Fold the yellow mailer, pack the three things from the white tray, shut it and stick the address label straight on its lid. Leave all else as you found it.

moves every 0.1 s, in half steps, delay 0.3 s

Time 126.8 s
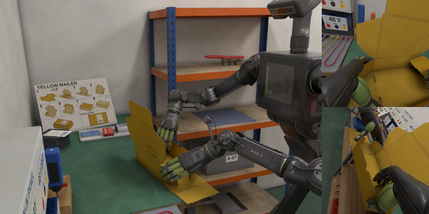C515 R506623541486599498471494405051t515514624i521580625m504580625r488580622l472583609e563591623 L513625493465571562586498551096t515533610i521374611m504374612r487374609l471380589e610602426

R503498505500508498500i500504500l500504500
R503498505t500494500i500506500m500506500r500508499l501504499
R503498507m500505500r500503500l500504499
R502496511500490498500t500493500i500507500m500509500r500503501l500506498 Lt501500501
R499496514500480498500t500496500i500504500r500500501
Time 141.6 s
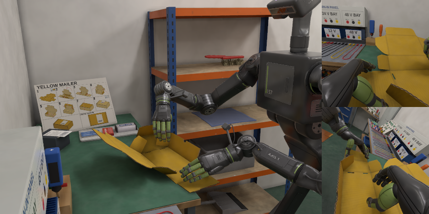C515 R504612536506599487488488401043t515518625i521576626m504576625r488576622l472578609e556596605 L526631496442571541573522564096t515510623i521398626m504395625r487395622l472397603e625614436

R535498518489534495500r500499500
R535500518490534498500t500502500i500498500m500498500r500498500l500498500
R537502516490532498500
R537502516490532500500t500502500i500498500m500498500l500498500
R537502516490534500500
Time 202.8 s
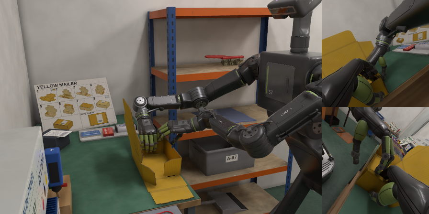C515 R485632550505599487532486406009t515535624i521560625m504559623r488561621l472561609e544584594 L502621551450583525586550509049t515485624i522420626m504423625r488420621l473419610e576592469

Rt503524490i499488496m500497499 Li498516498
Rt503523490i499488496m500495498l500499500
R502500498t503525487i499486494m500495497r501495498 Li499517497m500494501
Rt503525488i499485494m500495498l500498499 L499522494
Rt504526487i500483493m500493498 Lm499493501
hold
Li499517497
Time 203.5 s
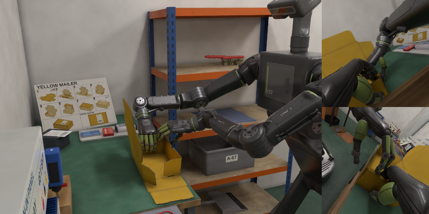C515 R485632550505599487532486406004t515540623i520559625m504559624r488558621l473560609e544584594 L502620551450583525586550509049t515485624i521420626m504422625r488420621l473419610e576592469

Rt503527487i498484494l500499500
Li499518497
R502500498500500502500 Lm499493501
Lm500492501
hold
Rt502521491i501488495m501496498r500497499 Li499519497
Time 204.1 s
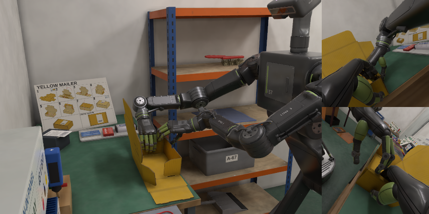C515 R485632550506599487531486406003t515540623i520558625m504558624r488558621l473559609e543584594 L502621551450583525586550509050t515485624i521420625m504422625r488420621l473419610e576592469

Rt502517493i501490496m501497498 L499524494
R502502498t501513495i501492497m500498499r500498499 L501526494
Rt501511496i500494498m500499500
R502504498t500510497 L499528494i498520497
Rt500509497i500495498r500499500l500500501 Lm499493501
Rt500508497m500499499
Rt500507498i500496499
Rl500498499 Li499521496
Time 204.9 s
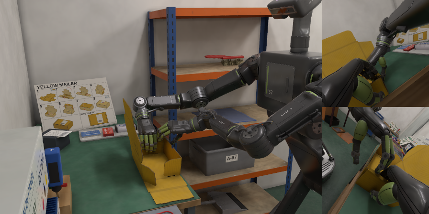C515 R485632550506599487531486406005t515539623i521558625m504559624r488558621l473559609e543584594 L502621551449582525586550509050t515485624i521420625m504421625r488420621l473419610e576592469

Rt500506498
Li499522496
Rt501514495i499492497m500498500r500497499 Lm500494500
Rt502525489i499486494m500495498r500496499
Rt503528486i499484493m500494497r500496498 L499520494i499522496
R502504498m500493497 L501510494i499523496
Rr501495498l501498500 L501500496
Rt502527487i499484493r501496499 L500490498
L500490500499500496500t500496499i500506499m500499500r500504500l500504500
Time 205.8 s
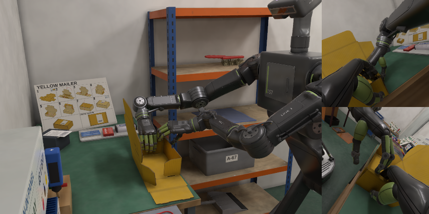C515 R485632550506599487531486406004t515539623i521558625m504558624r487558621l473559609e543584594 L502621551449583525586550509050t515485624i521420625m504422625r488420621l473419610e576592469

Rl500497499 L500494500498500500500t501488499m500503500
L498494502498500502500t501479496i500499500m500506499r500507500l500507500
L498494502497502503500t502471492i500507498m500509498
L498496500499502504500t502478494i500509498m500508499r500507500l500507500
L498496498499500506500t499508503i500497502m500503501l500504500
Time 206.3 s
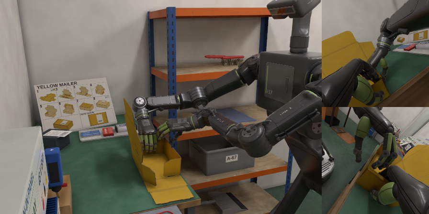C515 R485632550506599487532485406003t515540623i522558625m504558624r488558621l473559610e543584594 L502619551451584523587548509038t515481624i521434624m504424625r488423621l473422610e576591469

L498496498499500506500t498518506i500496503m500501502r500504500l500504500
L498496500499500506500t498517505i500497502m500502501r500504500l500505500
L500496500t500502501i500499500m500499500r500504500
Lt501488498i500504499m500501500
L500498500t500497500i500501500m500502500
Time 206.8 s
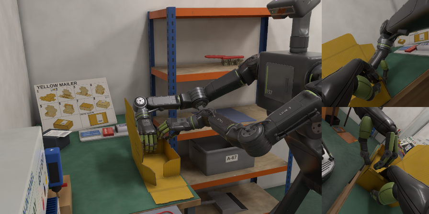C515 R485632550505599487532486406003t515540623i522558625m504558624r488558621l473558609e544585595 L500618551447582522584553508023t515471624i521434625m504433625r488432621l473430610e575591470

L497498497t500493499i500504500
L493498496t499504502i500499501
L493500494t500495499i500502500e494492501
L491500494t499504501i500498500
L489502494m500497501
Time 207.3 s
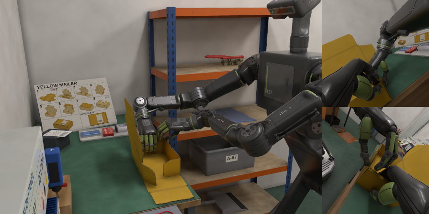C515 R485632550505599487532486406003t515540623i522558625m504558624r488558621l473558609e544585595 L500618551446581522584554508016t516467623i521437625m504436625r488435621l473433610e575591470

Rr500495498l502498499 L489500494t499504500m500496502
Lt499502500m500493503
Lm500492504
Rl500499500 Lm500490504
R504504499 Lm500489504
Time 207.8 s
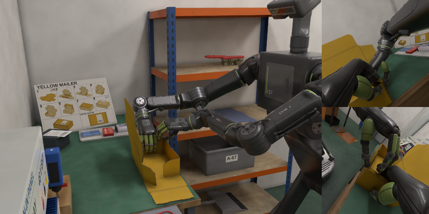C515 R485632550505599487532486406003t515540623i522558625m504558624r488558621l473559609e543584594 L498617551446581522584554508018t515471625i521436625m504441623r488435621l473433610e575590470

Rt501524489i498485494m501494498 L495506495t500499500m499488503
Rt500523490i498486494m501495498 L495510495m499488503
Rt500521491i498486495r501496498 L495516495t500498500m499487503
R504506499i499487495 L495518495m499487504
Rt500520492 L495516495m499487504
R504508499m500496498r500497499 L493520492t499498499m499487503
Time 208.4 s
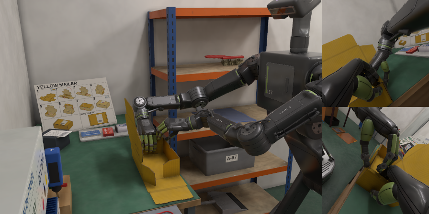C515 R485632550506599487531485406003t515540623i521558625m504558624r487558621l473559609e543584594 L498618551445581522584554508020t515472625i521436625m504440624r488435621l473433610e575590470

R502510498 L493522492t499499500m499487503
hold
Rt500519492i500488495 Li500504500
Lt501500500i500505500m500489502
hold
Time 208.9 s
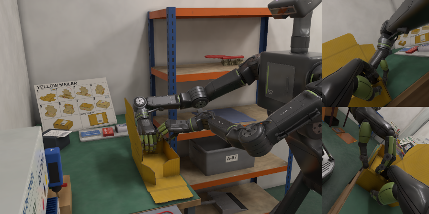C515 R485632550506599487531485406004t515539623i520558625m505558624r488558621l473559609e543584593 L499619551444580522583556508021t515470624i521433625m504436626r488435621l473434610e576591470

Li500506500
hold
Rt499514495i500491497m500497500 Li499507499m500490502
Rt499510497i500492498m500498500r500498499
Rt499508498i500494498m500499500l500499500 Li499508498
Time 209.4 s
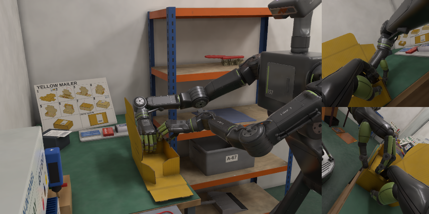C515 R485632550506599487531485406004t515539623i521558625m505558624r487558621l473559609e543584593 L499619551444580522582556508021t515470624i522433626m504436625r488435621l473434610e576592470

Rt498506498i499495498 L490520492
Rt499506498r500499500 Li499508498m499489503
Rt499505498i500496499m500500499 Li499509498m499489503
Rm500501500
Rt500505499i500497499
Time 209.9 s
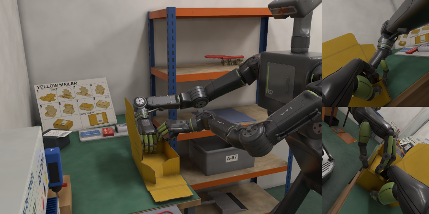C515 R485632550506599486531485406005t515538624i521558625m504559625r487558621l473559609e543584593 L499619551444580523582556508020t515470624i522434626m504436625r488435621l473434610e576592470

R504508499t500504499 Li499509497
Rm500499500 Li499510497
Lm500488503
Rt500502499i500498500m500499500
Rt500501500i501500500m500501500r500499500 Li499511497m500487503
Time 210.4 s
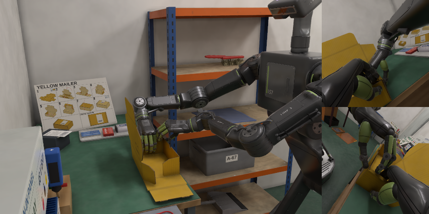C515 R485632550506599486531485406006t514537624i521558625m504559624r487558621l473558609e543584593 L499619551444580523582556508020t515470624i521434626m504437625r488435621l473434610e576592470

Rt500498500i500502500m500503500r500502500l500502500
Rt500497500i500503500m500504500r500503500l500503500
Rm500501500r500503500 Lm500486503
Rl500502500 Lt499500500i499511497
Ri500501500 Li499512497
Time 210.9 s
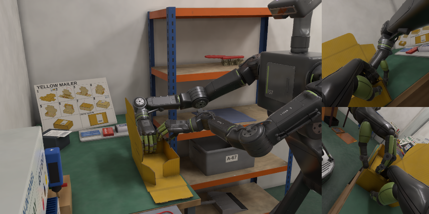C515 R485632550506599486531485406009t514536624i521559625m504561624r487559621l473559609e543584593 L498619551444580523583556508020t515471624i521434625m504437625r488435621l473434610e576592470

Lm500485503
Ri500501500
hold
hold
Li500513497m500484503
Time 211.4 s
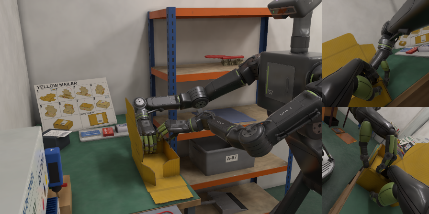C515 R485633550507599486530485406012t514534624i520561625m504561624r487561621l473562609e543584593 L498619551444580523583556508020t515471625i521435625m504437625r488435621l473434610e576591470

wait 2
Lt500499499i499513497
Ri501501500
L493516494m500483503
L495512495t500499500i498514496
L495508495
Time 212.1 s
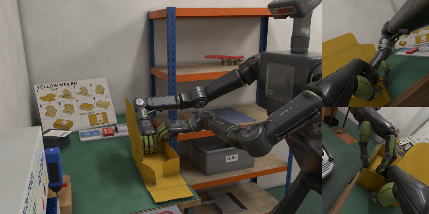C515 R485633550507599486530485406012t514534624i520561625m504561624r487561621l473562609e543584593 L498619551444580523583556509020t515471624i522435626m504437625r488435621l473434610e576592470

L497506495m499483503
L499506496
hold
hold
L498502498
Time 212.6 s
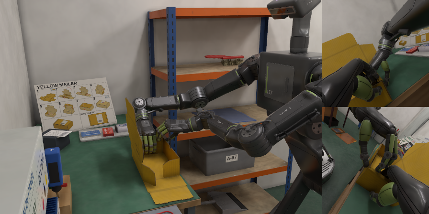C515 R485633550507599486530485406012t514534624i521562625m504561624r487561621l473562609e543584593 L498619551445580522583555508020t515471624i520436626m504436625r488435621l473434610e576591470

R506502499i499499500 L498498500
L498498502i500511496m500484503
L498502502
L498506502i501507497m500485503
L496510499i501506497
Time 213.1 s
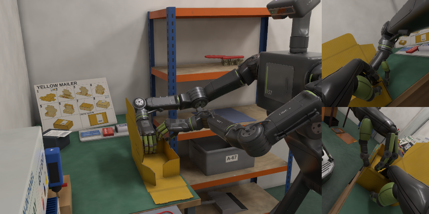C515 R485633550507599486530485406012t514534624i521562625m504561624r487561621l473562609e543584593 L498618551445581522583554508018t515471624i520440625m504435625r488435621l473434610e575591470

L496514499i501505498
Ri501501500 L494518499i500505498
L493520496i500505499e497496503
L493524496i499504499m500486503e498496502
hold
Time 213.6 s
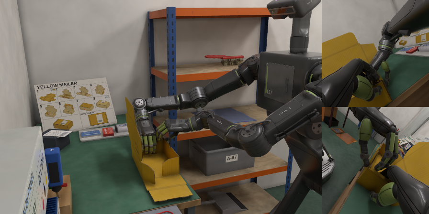C515 R485633551507599486530485406012t514534624i520561625m504561624r487561621l473562609e543584593 L498619551444580522583555509018t515470624i522439624m504435625r488435621l473434610e576592471

Rt501503501i500497501m500497501r500495500l499495500 Li499504499
Lm501486503
Rt501503500i500496500m500496500l500494500 Li499504500
Rt500505500i500500499m499500500r501500500l500499500
Rt500502499i500498499m500499499r501499500l500498499 Lm501487503
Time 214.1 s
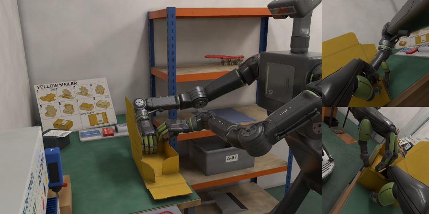C515 R485633551507599486530485406009t515536624i521560626m504559625r487558622l472559610e543584593 L499619551443579522582556509019t515470624i521437624m504435625r488435621l473434610e576591471

Rt501509497i500495498m500498499r501498499 Li499503500
Rt502516494i500490497m500495498r500497499l501498499
Rt502520492i499488496m500494498r500496499
Rr500497499 Li499502500
hold
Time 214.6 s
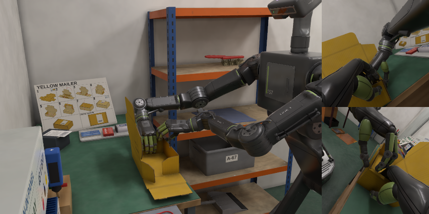C515 R485633550507599486531484406006t515537624i521558625m504558625r488558622l472558609e543584593 L499619551443579523582556509019t515470624i521437625m504435625r488435621l473434610e576591471

Rr500497499 Lm501488503
hold
Rt503518493
Li500501500
hold
Li500501501m501489503
Li499501501
Rt502514495i500492498m500497499
